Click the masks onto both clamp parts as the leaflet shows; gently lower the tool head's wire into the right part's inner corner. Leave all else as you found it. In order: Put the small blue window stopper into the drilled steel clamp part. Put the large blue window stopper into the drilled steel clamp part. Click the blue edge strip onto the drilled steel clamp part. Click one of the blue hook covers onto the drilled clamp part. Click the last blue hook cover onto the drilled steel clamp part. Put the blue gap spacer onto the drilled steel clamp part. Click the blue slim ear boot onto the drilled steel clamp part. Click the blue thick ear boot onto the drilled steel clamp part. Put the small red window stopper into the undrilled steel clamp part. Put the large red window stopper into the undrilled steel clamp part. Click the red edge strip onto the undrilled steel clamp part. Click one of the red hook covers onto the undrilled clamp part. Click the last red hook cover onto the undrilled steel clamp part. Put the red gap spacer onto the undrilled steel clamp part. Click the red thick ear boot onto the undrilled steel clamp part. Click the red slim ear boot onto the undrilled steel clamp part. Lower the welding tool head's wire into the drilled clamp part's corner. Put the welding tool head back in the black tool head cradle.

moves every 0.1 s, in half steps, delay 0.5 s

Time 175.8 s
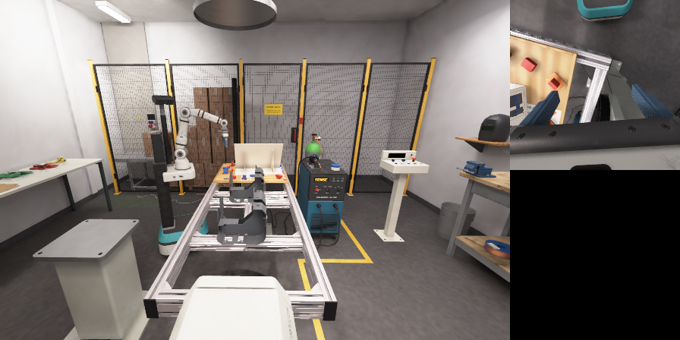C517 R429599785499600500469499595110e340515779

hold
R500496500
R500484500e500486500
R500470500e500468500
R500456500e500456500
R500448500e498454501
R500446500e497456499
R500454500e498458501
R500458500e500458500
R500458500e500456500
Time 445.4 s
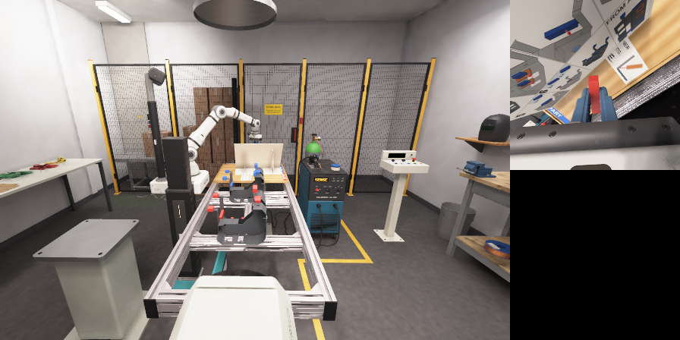C517 R503592729501600500420500560013e430508676

R474450402498492501500
R474476397498492501500
R473506396498492501500
R473540405498494501500
R473566420498494501500
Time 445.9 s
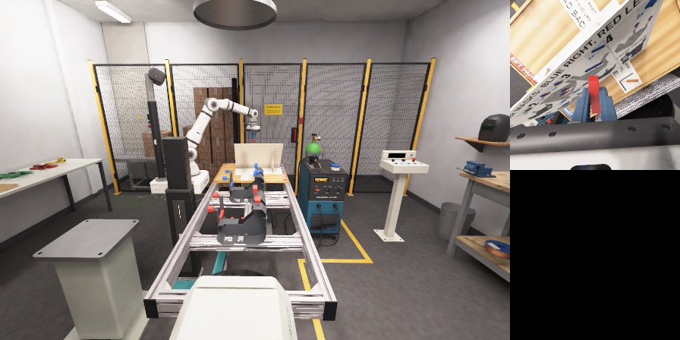C517 R498572708501600500416500555013e418495661

R477588438500492500500
R481600451500492500500
R482604462500494500500
R482604471498494501500
R485592478500494500500
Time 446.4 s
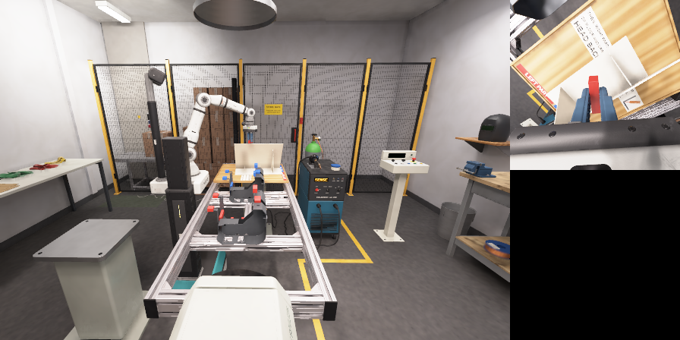C517 R491576683500600500413500549013e408489650

R489576485
R493554490
R496534495
R498514496
hold
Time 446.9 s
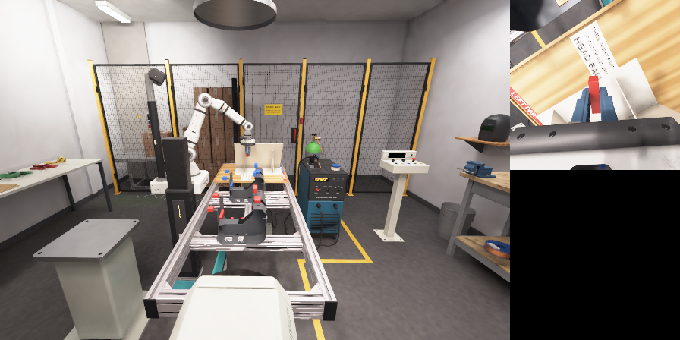C517 R486602673500600500410500544013e413490649

R500498500
hold
hold
hold
B498500500
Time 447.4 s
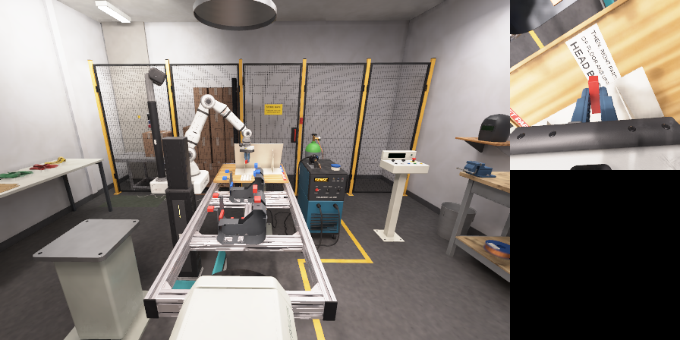C517 R485610671500600500410500543013e417492650

B494500500
B487500501
B480500501
B473500501
B467500502
B461500502
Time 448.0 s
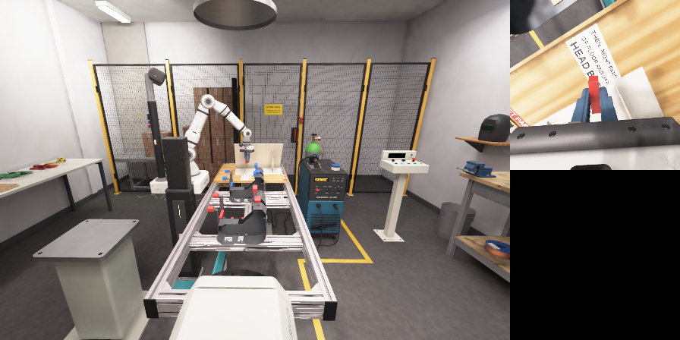C517 R485610671500600500410500543013e416492649

B456500503
B452500504
B448499504
B446499505
B444499504
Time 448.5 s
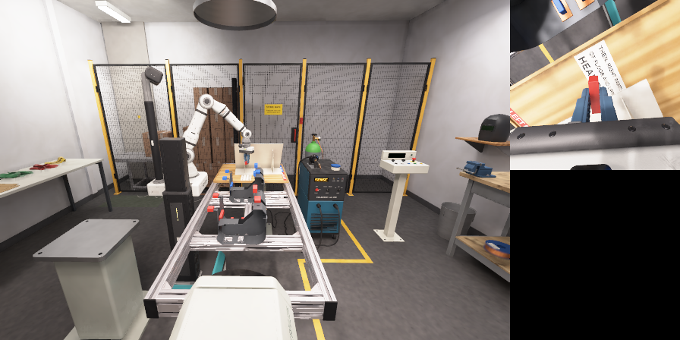C517 R484610660500600500410500543013e416492638

B444500504
B444500504
B446499504
B448499504
B451499502
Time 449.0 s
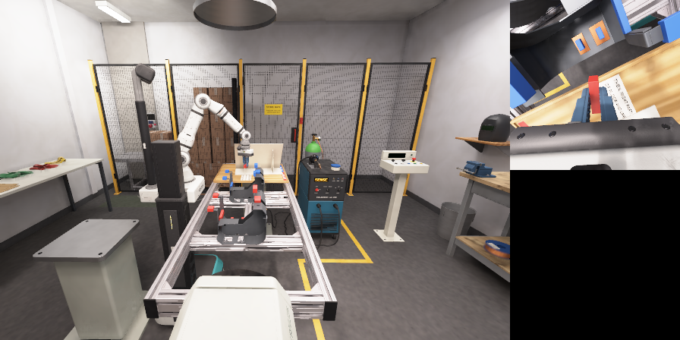C517 R483610633500600500410500543013e414492607

B455499502
B461499501
B467499500
B473499499
B479499498
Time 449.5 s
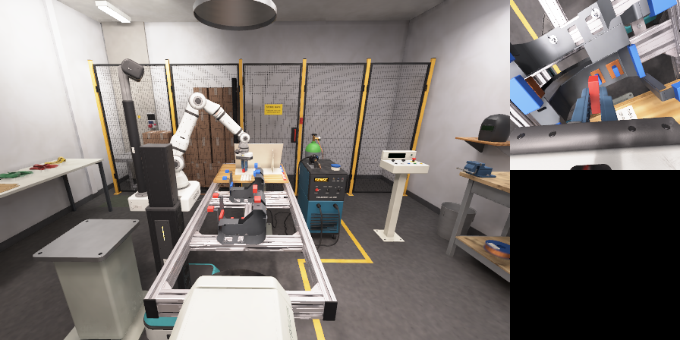C517 R480610605500600500409500542013e412492580

B486499498
hold
hold
hold
hold
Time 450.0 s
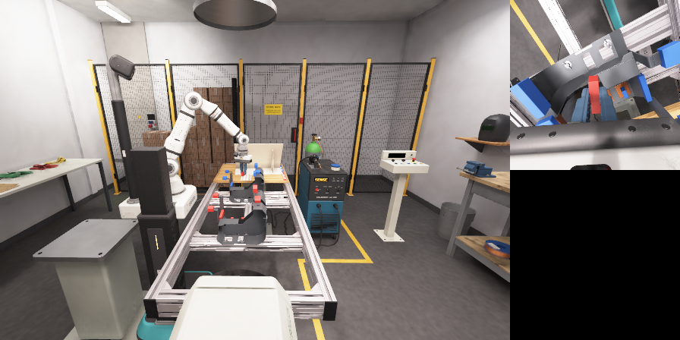C517 R479610588500600500409500541013e411492564

hold
hold
R501498488 B500500500
R502494471
R501490442500496500500
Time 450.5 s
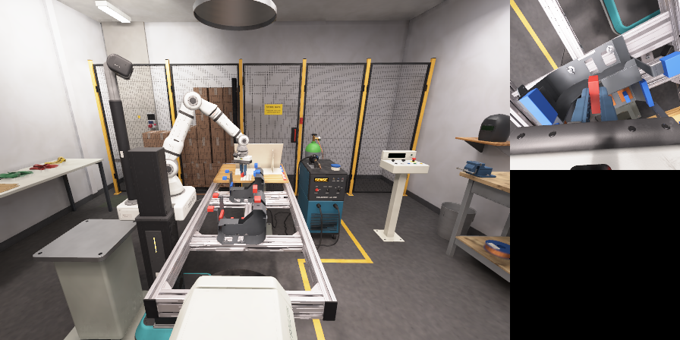C517 R479610586500600500409500541013e411492562

R499488419500494500500
R502484400500492500500
R502482391498490501500
R503480388497488499500
R505480387497488499500
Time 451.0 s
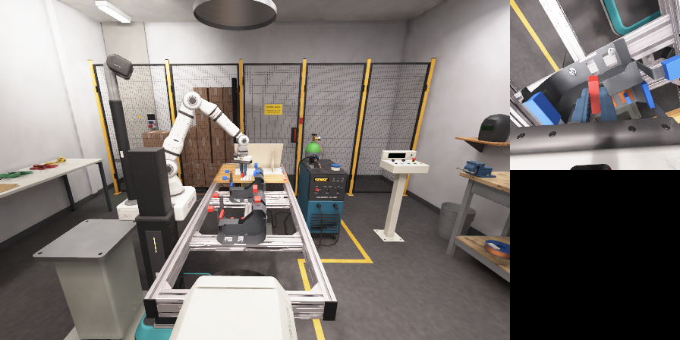C517 R479609582500600501409500541013e410491560

R505480387498490501500
R506480387498490501500
R506480387498488501500
R506480387497488499500
R509480387497490499500
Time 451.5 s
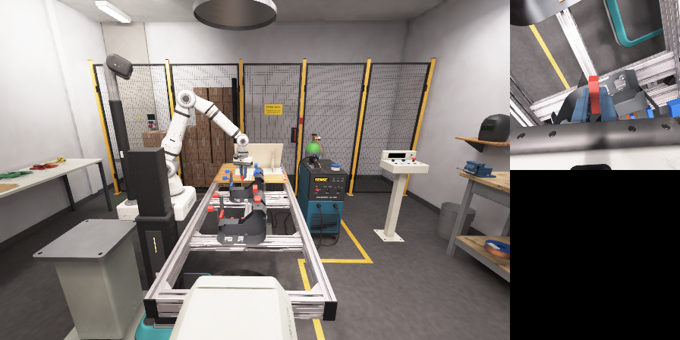C517 R480605556500600501406500533013e406489550

R512480388498490501500
R512480388498488501500
R513480388498488501500
R516482389497490499500
R521482389497490499500
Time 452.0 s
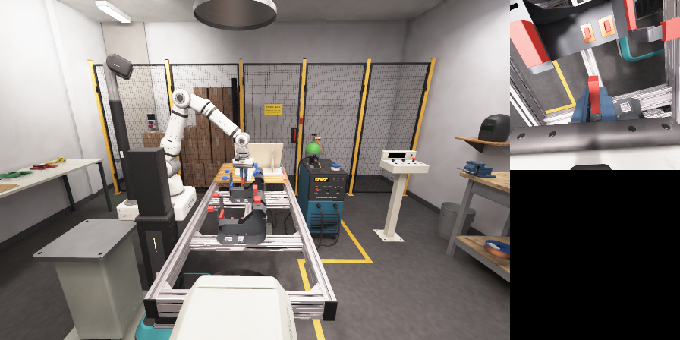C517 R482600526500600501403500524013e406489541

R523482390498488501500
R525482393498488501500
R525486402498492501500
R523492416498494501500
R517510441
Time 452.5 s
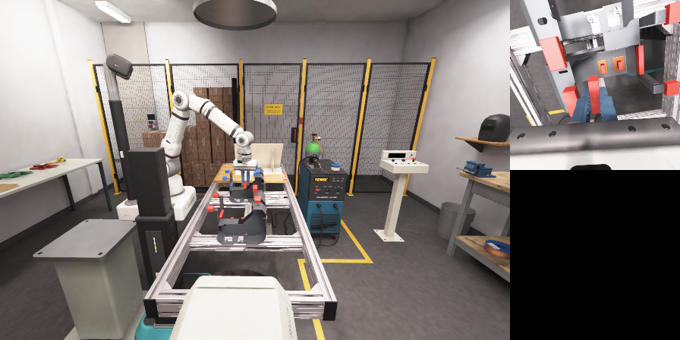C517 R486595497500600500401500514013e411493530

R512526464499498498500
R505530482
R502526495
R500514500
hold
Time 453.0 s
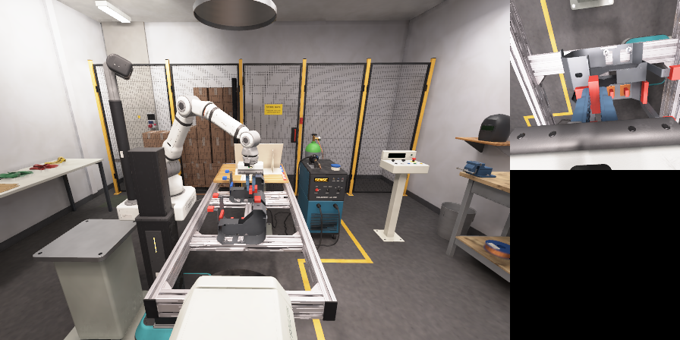C517 R493592472499600500400499506013e419501518

hold
R498500501
R499504503
R499508503500498500500
R498510501
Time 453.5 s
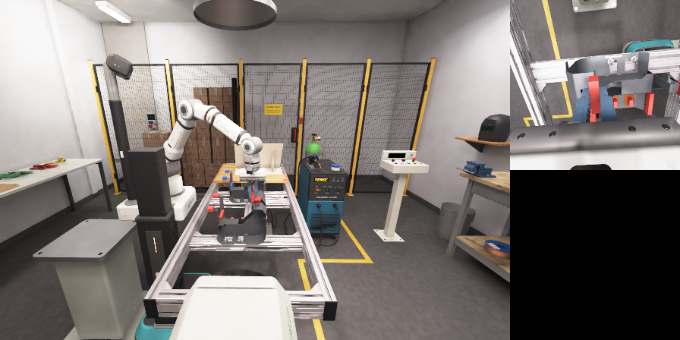C517 R494598469500600500400500505013e421503516

R498510501
R500510500
R500510500
R500510500
R500510500
R500510500
